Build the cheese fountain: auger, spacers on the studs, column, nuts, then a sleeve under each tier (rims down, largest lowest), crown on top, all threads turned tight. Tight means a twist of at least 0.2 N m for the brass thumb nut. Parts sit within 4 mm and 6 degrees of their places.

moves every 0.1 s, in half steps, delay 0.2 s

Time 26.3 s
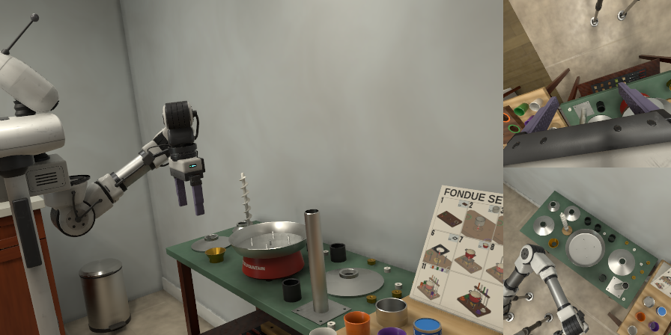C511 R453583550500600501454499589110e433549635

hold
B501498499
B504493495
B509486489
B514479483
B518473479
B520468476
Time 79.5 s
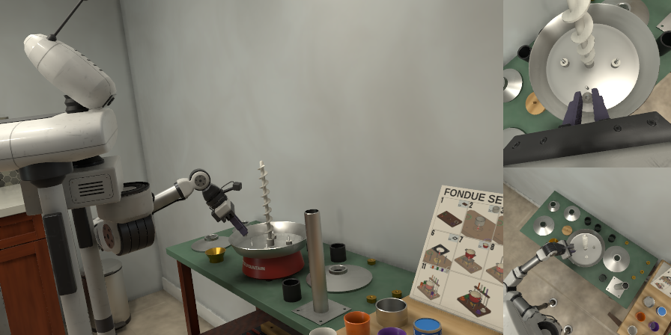C511 R482634646553585503505500400018e367612620

R500500500
hold
hold
R513502499
R525506499
R530510499
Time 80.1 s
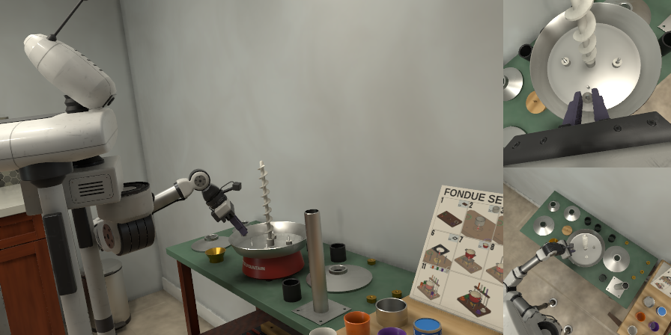C511 R482634646553585503506500400018e367612619

R526514501
R515514501
R504516500
R500524500
R500532500
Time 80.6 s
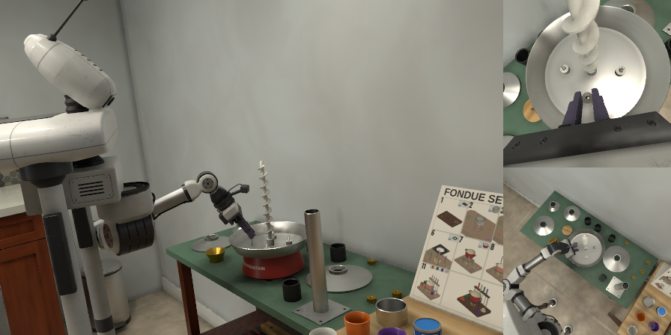C511 R488637646553585503506500400018e372612622

R500530500
R498522501
hold
R500504500
hold
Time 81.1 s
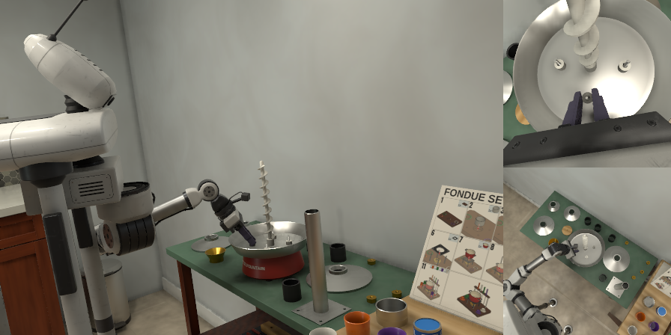C511 R487643646553585503506500400018e371616621

hold
R500502500500500500514
hold
hold
hold
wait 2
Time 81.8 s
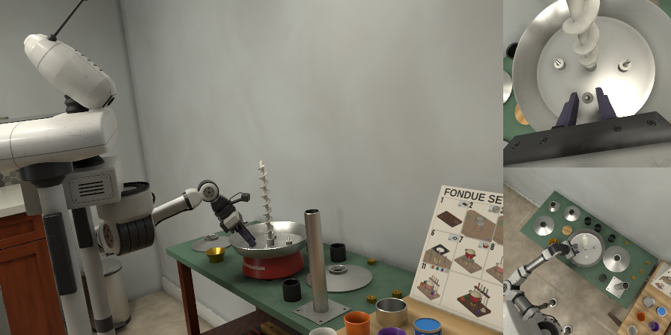C511 R487644646553585503506500400032e371616620

R497492499
R493482498
R488466496
R489452487499504498528
R499442464500508496500
R511440440501514491500
R523446416499520487500
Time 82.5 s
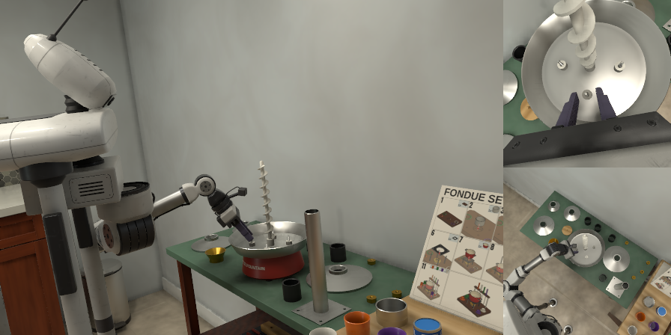C511 R485637645554584503505500400032e370613620

R534452403499522485500
R540458397498524484500e523516508
R543464395498526484500e530520512
R548470396496526484500
R552474396496526484500
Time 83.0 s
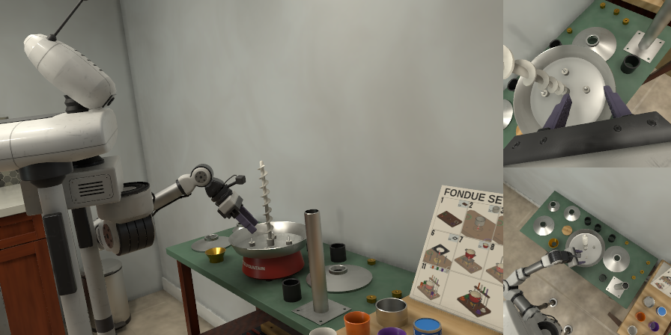C511 R492623624562578493488500401060e371613622

R554480396496526484500
R554482396494528485500
R557482397494528485500
R556482399494526485500
R552482407493522488500
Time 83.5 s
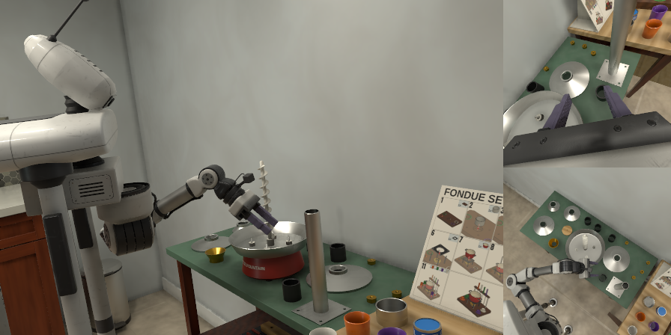C511 R505617596568568474465500406060e385616627

R547482416494520490500
R537484434495516491500
R526490451495512493500
R516494470
R511496483499504498500
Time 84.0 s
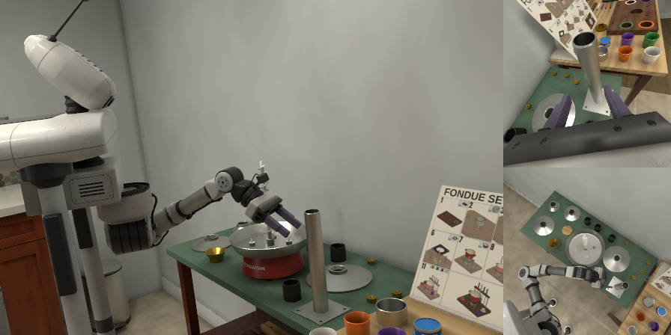C511 R518612573568560457447500415060e403618631

hold
hold
R500500500
hold
hold
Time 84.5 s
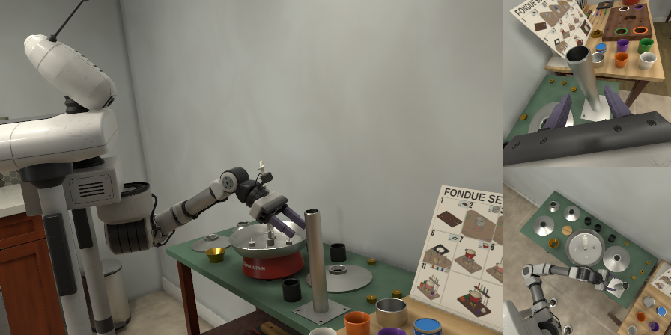C511 R520611568568558454444500417060e408618632

R507502495
R517506487
R528510478
R535510474
R535508474
R532504477500500500466
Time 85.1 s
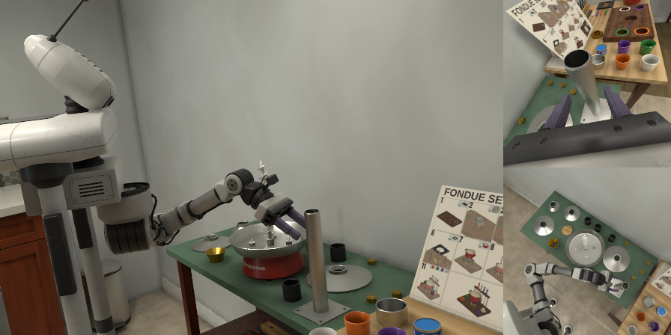C511 R524612565568558454444500417060e412617632

R524502484
R513502491
R507500495
hold
hold
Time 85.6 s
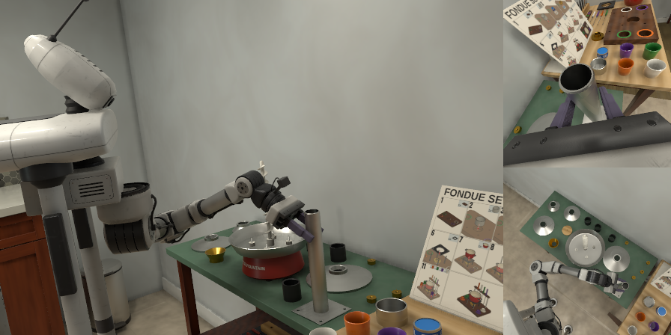C511 R531614560568558454444500417041e421616632

R500500500499500498500
hold
hold
R500494500
R500486500
R498468501
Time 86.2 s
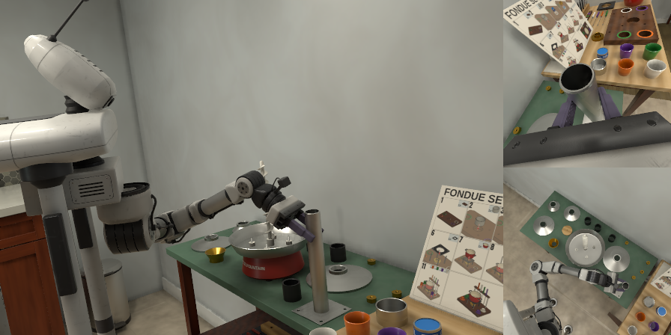C511 R531614560568558454444500417041e421616632

R499452503
R499434509
R500422517499502498500
R501412532499506498500
R501408542499508498500
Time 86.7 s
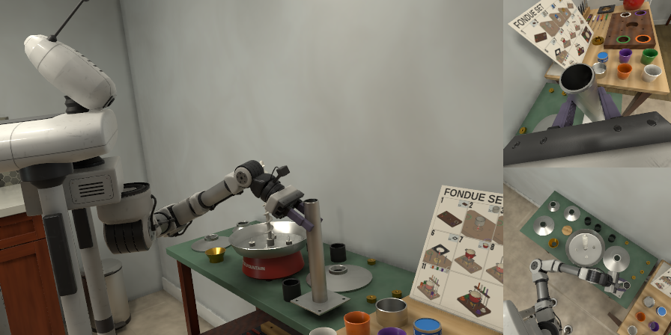C511 R531605561567558454444499417041e423610634

R501408553499508498500
R500412562501508497500
R500414566501508497500
R496414568499508498500
R494412569499506496500
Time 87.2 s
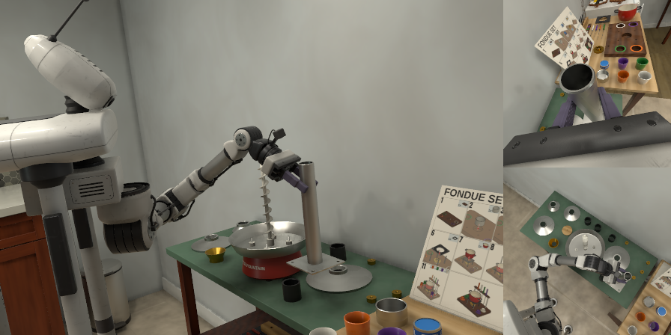C511 R531581573564558450439499421041e426598635

R494412567499506496500
R492412567499506498500
R489412566
R489412566499502498500
R489414566
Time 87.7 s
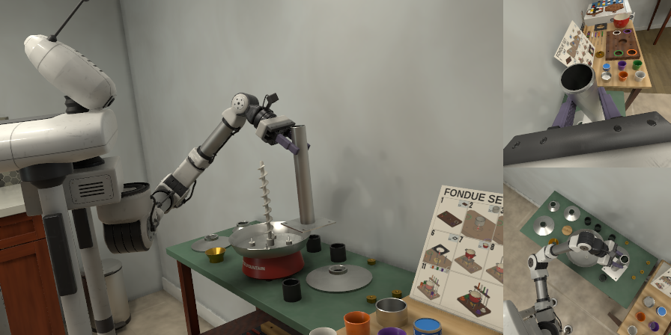C511 R530559591561558445433499425041e428586635

R488414569
R489416571499498498500
R487418572499494498500
R488424569499492498500
R488434564499492498500
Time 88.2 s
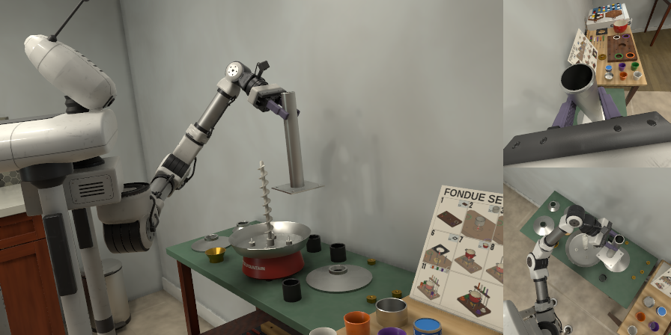C511 R527536609560558445433499426041e432570632

R492446557499490498500
R494460545500490500500
R495472532500492500500
R497484520
R500490511
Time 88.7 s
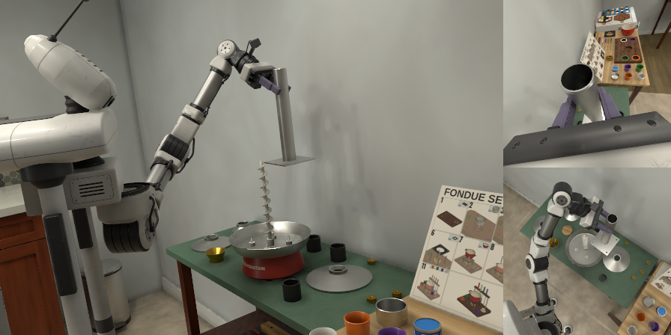C511 R524520625564557449438500421041e434555627

R500494506500498500500
hold
hold
hold
hold
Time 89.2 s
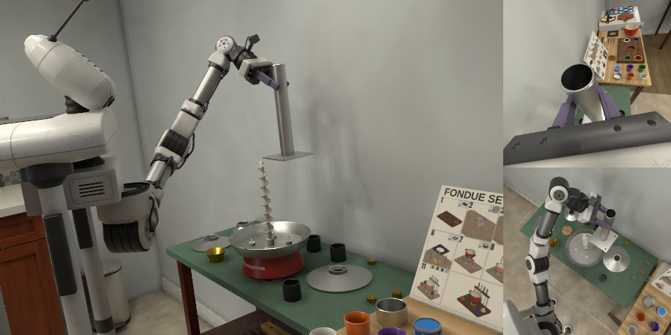C511 R524518628565558451440500420041e435552625

R491500504
R481500512
R466500522
R454500531
R445502536
R443502537
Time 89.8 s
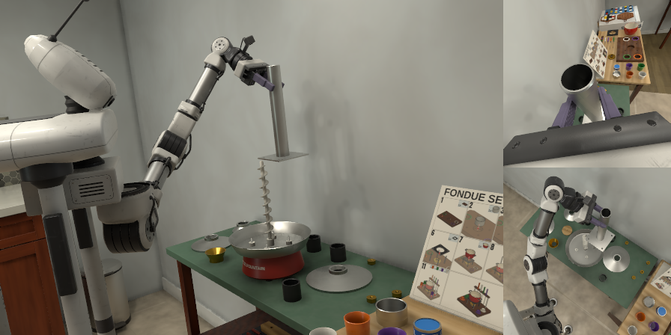C511 R519518632565558451440500420041e433553626

R445502534
R452502531
R464506523
R478510515
R490514506
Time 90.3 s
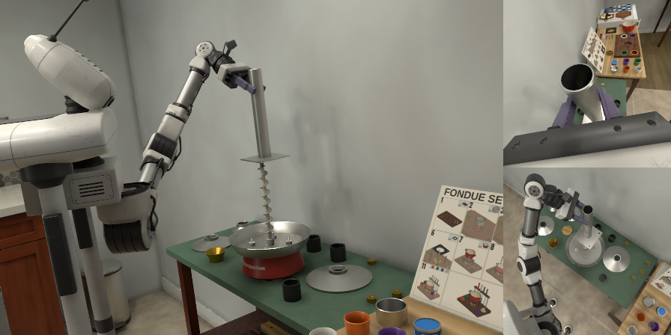C511 R505519641565558451440500420041e425554628

R496518501
R498522501
R498524501
R500526500
R499528498
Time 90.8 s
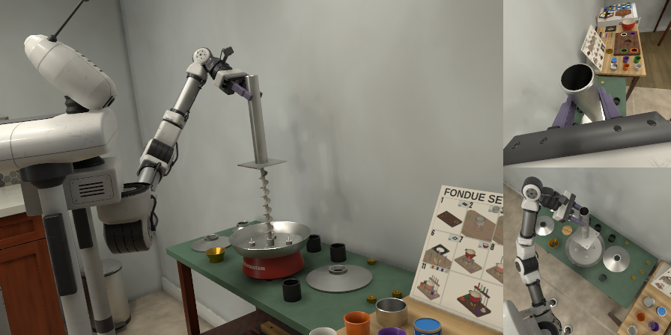C511 R503525642565558451440500420041e422559630

R500534500
R498544501
R498558501
R498570501
R498578501
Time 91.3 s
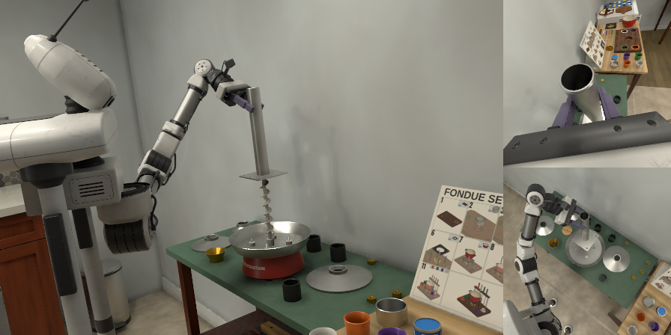C511 R503535642565557451440500420041e418567633

R498582501
R498586501
R498588501
R497588499
R497588499
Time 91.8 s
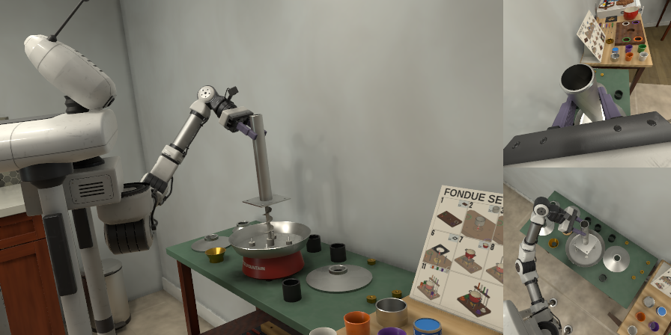C511 R503557642565557451440500420041e412586636

R498580501
R500570500
R500554500
R498540501500498500500
R498522501
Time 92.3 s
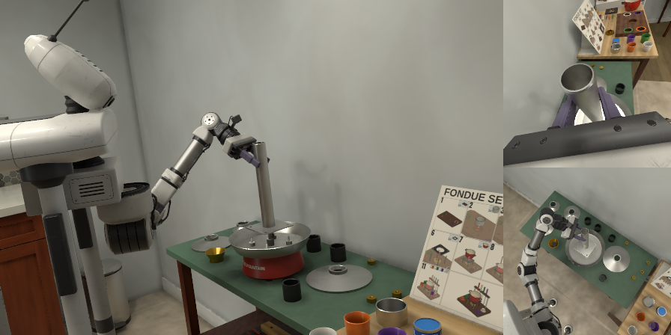C511 R503578642565557451440500420041e407603635

R497510499
R498504501
hold
R500498500
hold
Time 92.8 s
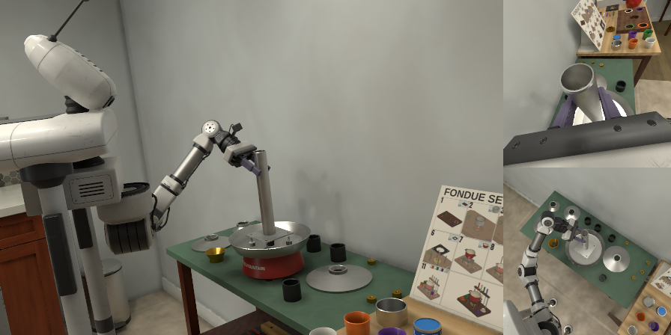C511 R503584642566557451440500420041e405608634

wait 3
R497500499
R497506499
R498510501
R500514500
R500518500
R500520500
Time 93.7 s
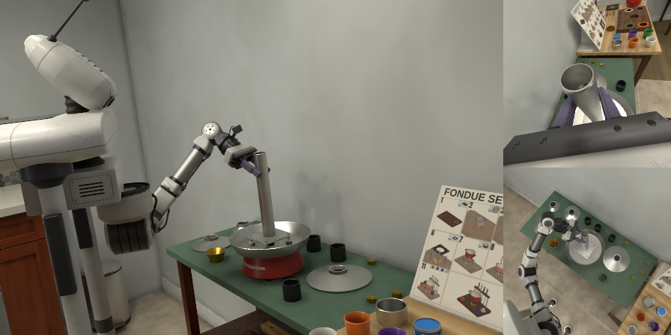C511 R503585642566557451440500420041e405609634

R498516501
R497508499
hold
hold
hold
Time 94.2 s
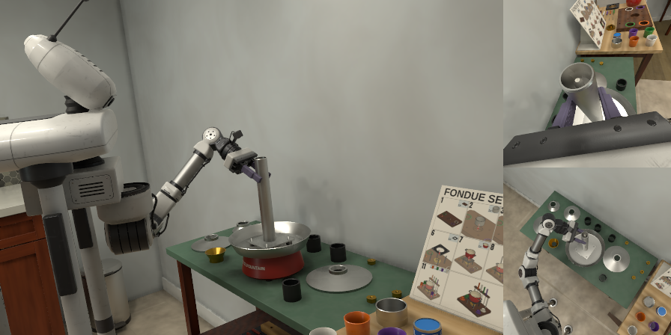C511 R503589641566557451440500420041e404612633

R500500500501502502515
hold
hold
hold
hold
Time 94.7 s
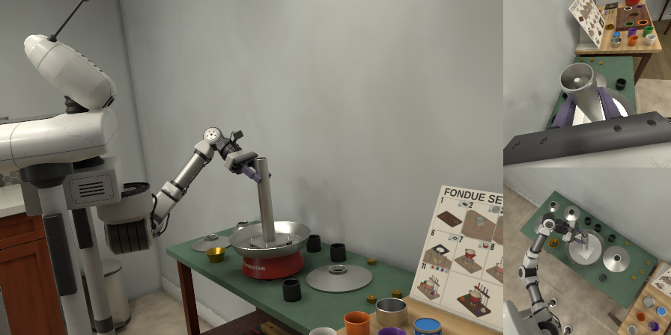C511 R503589641565557450440500420049e404612633

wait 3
R493498505
R485496512
R475494518
R468490523
R458480529
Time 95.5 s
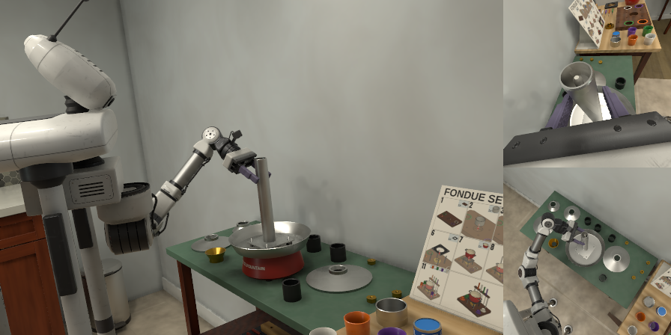C511 R501589643565558451440500420056e403612633

R451470529500498500485
R449454511500494500500
R453442484500490500500
R468444450503486501500
R485454422501480504500
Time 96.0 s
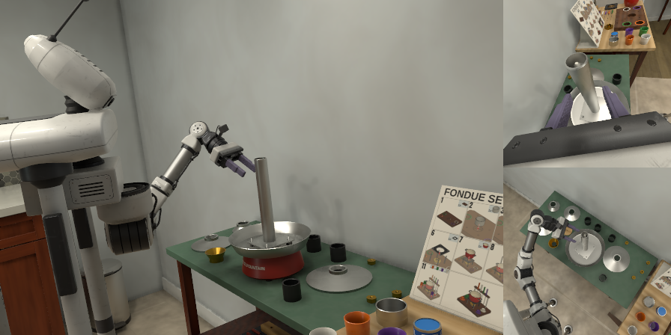C511 R490582649566557452441499419055e398608633

R505472406501476504500
R521488400501476504500
R537508402502476506500
R548524407500474506500
R557538414500474506500
